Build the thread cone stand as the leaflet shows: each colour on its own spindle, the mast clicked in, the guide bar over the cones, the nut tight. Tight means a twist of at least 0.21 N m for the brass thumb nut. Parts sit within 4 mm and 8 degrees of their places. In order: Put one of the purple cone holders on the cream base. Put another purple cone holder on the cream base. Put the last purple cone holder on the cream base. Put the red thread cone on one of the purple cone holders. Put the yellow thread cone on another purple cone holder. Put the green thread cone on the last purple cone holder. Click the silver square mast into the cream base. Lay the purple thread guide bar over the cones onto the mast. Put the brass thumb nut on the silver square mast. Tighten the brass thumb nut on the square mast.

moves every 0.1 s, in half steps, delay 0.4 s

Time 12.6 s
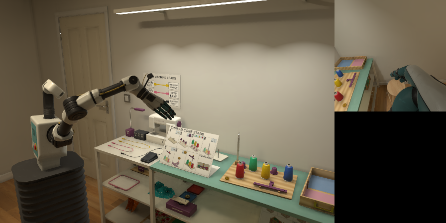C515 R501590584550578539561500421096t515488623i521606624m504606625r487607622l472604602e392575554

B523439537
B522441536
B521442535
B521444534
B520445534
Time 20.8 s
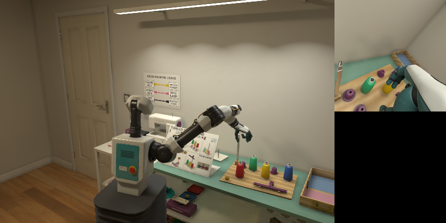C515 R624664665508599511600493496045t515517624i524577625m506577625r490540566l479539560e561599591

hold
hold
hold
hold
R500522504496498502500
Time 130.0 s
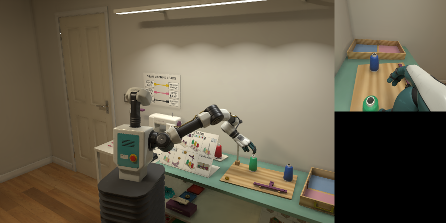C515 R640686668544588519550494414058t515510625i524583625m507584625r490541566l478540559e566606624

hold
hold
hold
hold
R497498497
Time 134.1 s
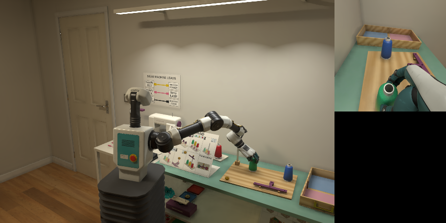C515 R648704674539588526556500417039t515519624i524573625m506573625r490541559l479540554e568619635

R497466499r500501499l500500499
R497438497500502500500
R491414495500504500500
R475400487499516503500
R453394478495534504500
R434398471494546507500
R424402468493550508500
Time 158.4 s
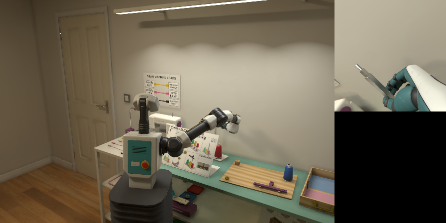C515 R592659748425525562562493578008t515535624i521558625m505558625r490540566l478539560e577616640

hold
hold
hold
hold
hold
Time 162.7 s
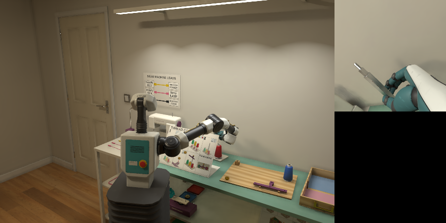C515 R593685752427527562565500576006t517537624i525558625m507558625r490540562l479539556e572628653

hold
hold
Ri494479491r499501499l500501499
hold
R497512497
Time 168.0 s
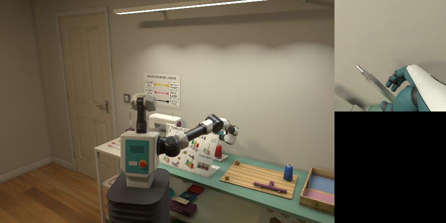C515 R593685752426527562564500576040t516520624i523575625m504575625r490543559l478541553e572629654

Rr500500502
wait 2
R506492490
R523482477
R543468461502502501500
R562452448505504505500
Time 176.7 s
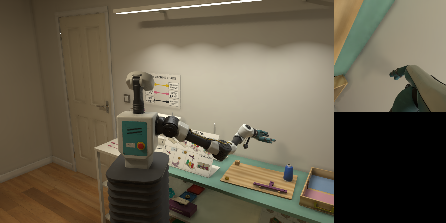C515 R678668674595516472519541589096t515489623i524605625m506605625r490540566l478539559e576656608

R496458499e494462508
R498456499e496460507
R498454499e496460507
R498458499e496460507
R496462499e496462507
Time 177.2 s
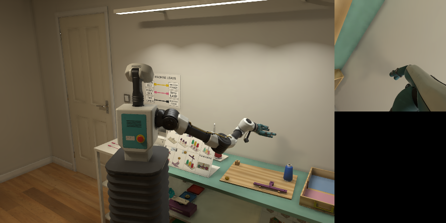C515 R678657674595516472519541589096t515489623i524605625m506605625r490540566l478539559e575646609

R496468499e494466508
R496480499e496478507
R498490499
hold
hold
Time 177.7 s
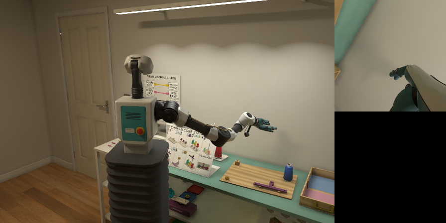C515 R678647674595516472519541589096t515489623i524605625m506605625r490540566l478539559e574635610

hold
hold
hold
B500498497
B498493489
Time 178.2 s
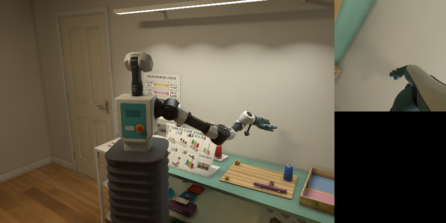C515 R679646674595516472519541589096t515489623i524605625m506605625r490540566l478539559e573633611

B496485477
B494478465
B492472456
B490467449
B490465445
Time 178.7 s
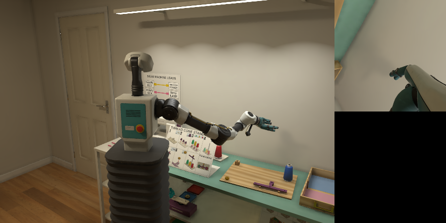C515 R681646669594516470521541589096t515489623i524605625m506605625r490540566l478539559e575633609

B490465443
B489466445
B490469450
B492473457
B494479466
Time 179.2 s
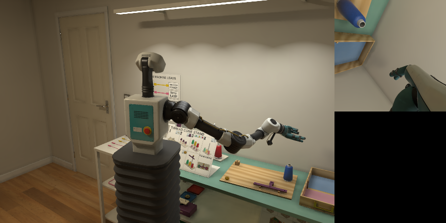C515 R705647617587517453537541583096t515489623i524605625m506605625r490540566l478539559e587632581

B496486478
B499494491
hold
hold
hold
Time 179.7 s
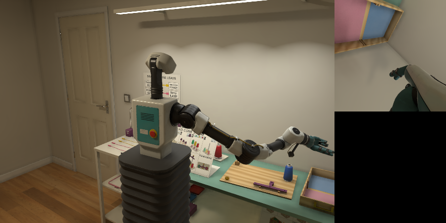C515 R716646569578517440550541576096t515489623i524605625m506605625r490540566l478539559e595632550

hold
hold
hold
hold
hold
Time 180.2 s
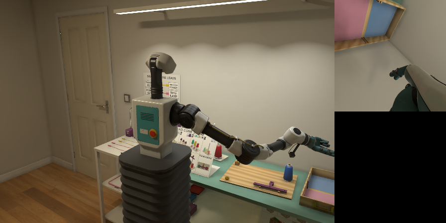C515 R716646568578516439551541576096t515489623i524605625m506605625r490540566l478539559e595632547

R488512511508500504500
R480534520518502511500
R471558532529504518500
R464572542537504522500
R454582552542504529500
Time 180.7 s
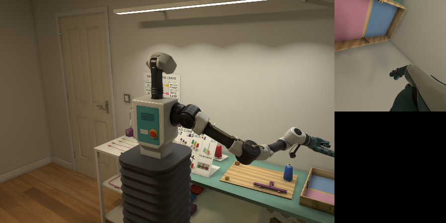C515 R716646568578517439551540576096t515489623i524605625m506605625r490540566l478539559e595632547

R448584557544506532500
R443582561542506533500
R439580561541506534500
R434574565541506534500
R430570563539508536500
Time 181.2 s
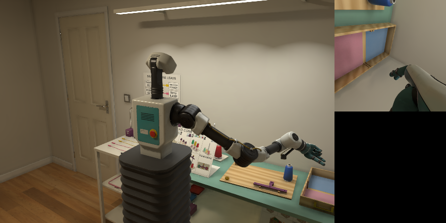C515 R708665579569549447547526584096t515489623i524605625m506605625r490540566l478539559e593636548

R424566565538508537500
R421560565534506539500
R417554565534506542500
R417548565533506540500
R419540561529506538500
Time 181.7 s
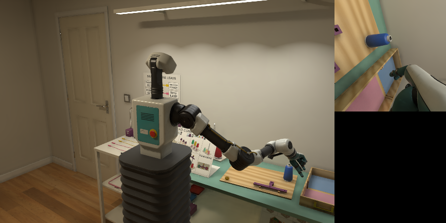C515 R690688596546583467547509588096t515489623i524605625m506605625r490540566l478539559e589642550

R424532555526506535500
R440520540520504527500
R458514527513502520500
R478504514
R492498506502500503500
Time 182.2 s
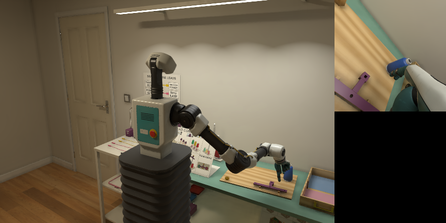C515 R668702613512599492550501586096t515489623i524605625m506605625r490540566l478539559e585647551

hold
R499496498
hold
R497506500
R495522504
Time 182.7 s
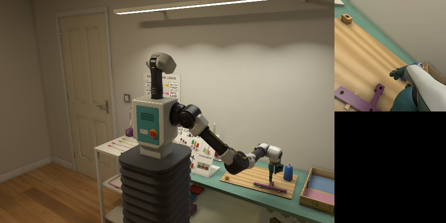C515 R660705619500600500552500586096t515489623i524605625m506605625r490540566l478539559e584649552

R495540506
R495552504
R497552502
R497542502
R496526501
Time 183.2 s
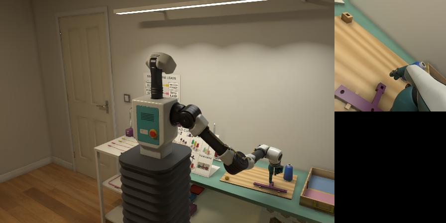C515 R660709619500600500552500586096t515489623i524605625m506605625r490540566l478539559e583649553

R497510500
hold
R497496500502500499500
hold
hold
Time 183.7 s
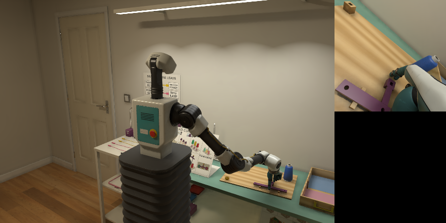C515 R660720619500600500552500586096t515489623i524605625m506605625r490540566l478539559e581653559

hold
hold
R500496500
R501498502
hold
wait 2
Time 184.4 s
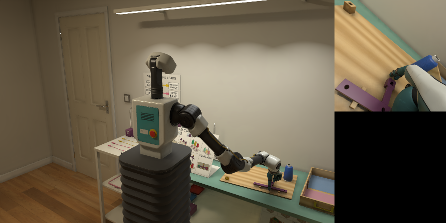C515 R660720619500600501552499586096t515489623i524605625m506605625r490540566l478539559e581653559

Rt500509501i500494501m500495500
hold
Ri500494500m500495500
Rt500505500i500496500m500495500
Rt500506500i500496500m500495500
Rt500501500i500498500m500495500
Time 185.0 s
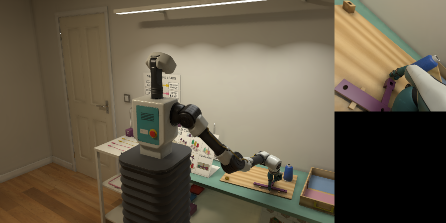C515 R661720619500600500552500586096t515491624i524603625m506604625r490540566l478539559e581653560

R497496500i500501500m500495500
Rt500508501i500498501m500498500r500500499
Rt500517501i500494501m500496500r500500497l501500498
Rt501523500i499491501m500493500
Rt501520500i499491501m500491500r500500497l501500497
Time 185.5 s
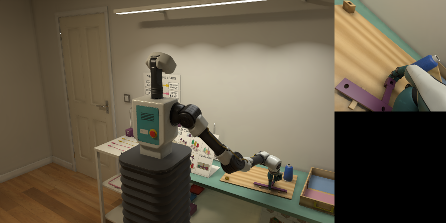C515 R661720619500600500552500586083t515498624i524596625m506596625r490540566l478539559e581653560

Rr500500497
Ri500490501r500500497l500500498
R497498500r500500497l500500498
hold
Rr500501497l500501498
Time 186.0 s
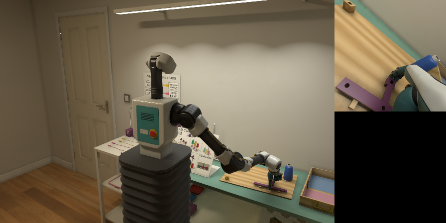C515 R661720619500600500552500586080t515502624i524596626m506596625r490540563l479539557e581653560

R496486501
R497464502l500501498
R500444520500504500500r499501498l500501498
R503436550498512501500
R503434583498520504500
R503436603498524504500r500502499
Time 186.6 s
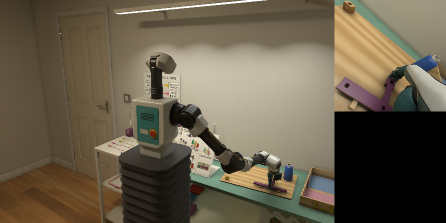C515 R660719620500600500552500586080t515501624i524596626m506596625r490541558l479540553e581653560

R501432612497524502500
R496426611498524501500
R493418603499524498500
R489414598499522498500
R487408592499522498500
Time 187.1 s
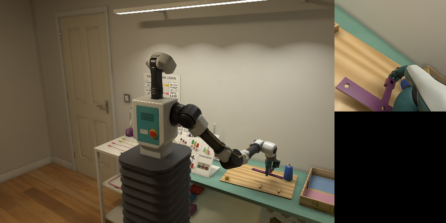C515 R662704637498600500563502577080t515501624i524596626m506596625r490543556l478541551e582652570

R485404586499522496500
R480400580501520494500
R477396575501520494500
R476394568502520493500
R476402558502518493500
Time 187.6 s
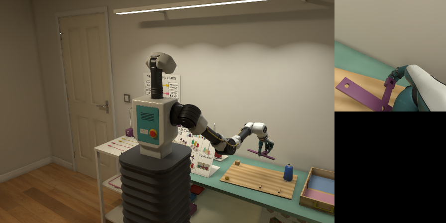C515 R660683663498600499578502562080t515501624i524596626m507596625r490543556l478541551e580646598

R479418546501514494500
R484438532501510494500
R489460518500506497500
R492480506
hold
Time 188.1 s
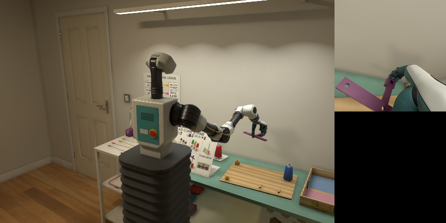C515 R655658682503600501588497548080t515501624i524596626m507596625r490543556l478541551e575635617

hold
hold
B500500501
B500500508
B500500522
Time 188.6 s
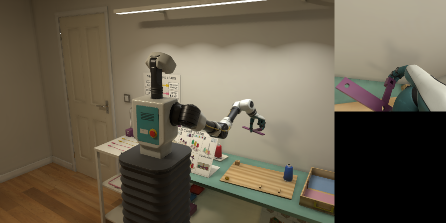C515 R653651685504600500590496544080t515501624i524596626m506596625r490543556l478541551e574630622

B500501537
B501501550
B501501560
B501502567
B501502570
R496494497 B501501569
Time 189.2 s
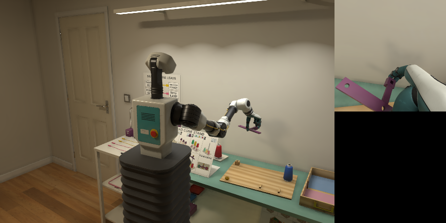C515 R647651695504600501586496550080t515501624i524596626m506596625r490543556l478541551e571630628

B501501564
B500501556
B500501545
B500501531
B501500515
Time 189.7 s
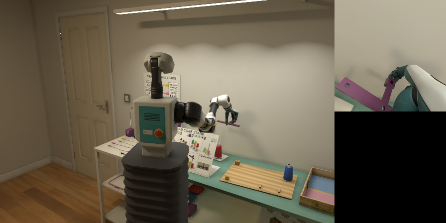C515 R615651733504600502571496570080t515501624i524596626m506596625r490543556l478541551e558630649

hold
hold
hold
hold
hold
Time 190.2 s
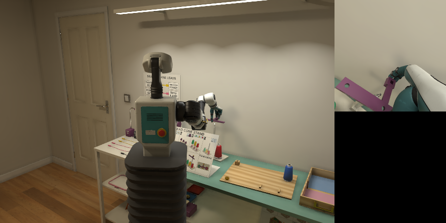C515 R592651751504600502560496580080t515501624i524596626m507596625r490543556l478541551e549630659

hold
hold
R486498492498506502500
R475500484497512505500
R470502483497514505500
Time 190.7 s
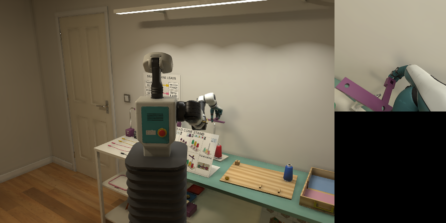C515 R592651751504600502560496580080t515501624i524596626m506596625r490543556l478541551e549630659

R473500485499514504500
R482500489
hold
R500496498498500500500
hold
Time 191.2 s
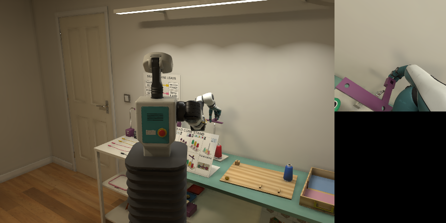C515 R589652749501600501566499575080t515501624i524596626m506596625r490543556l478541551e547631659

hold
R495496497
R497500494
R498508490
R500514490
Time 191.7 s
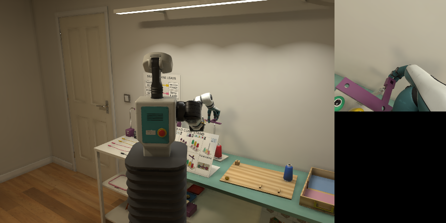C515 R587652748500600500568500573080t515501624i524596626m506596625r490543556l478541551e545632659

R500514492
R499514496
R498514498
R498510498
hold
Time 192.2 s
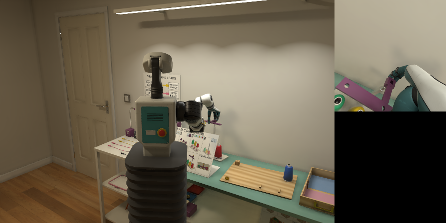C515 R587655746500600500568500573080t515501624i524596626m506596625r490543556l478541551e546634657

hold
R497496496
hold
hold
R498504498
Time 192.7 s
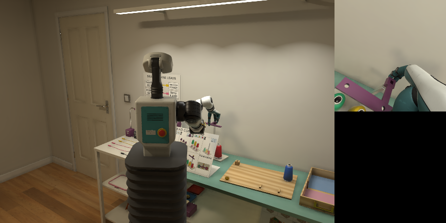C515 R587658746500600500568500573080t515501624i524596626m506596625r490543556l478541551e546635656

R498512498
R497518496
R497518496
R498518498
R496516499
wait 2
